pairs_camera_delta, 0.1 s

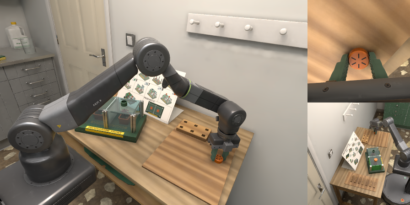R 280 237 769, -4 87 50, 99 -2 12, 39. Base. Camera 600, 4 -87 -50

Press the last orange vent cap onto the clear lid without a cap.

position x=+0 y=-11 z=-6 grip=-38 | base forward=+0 left=+0 turn_left=+0.0
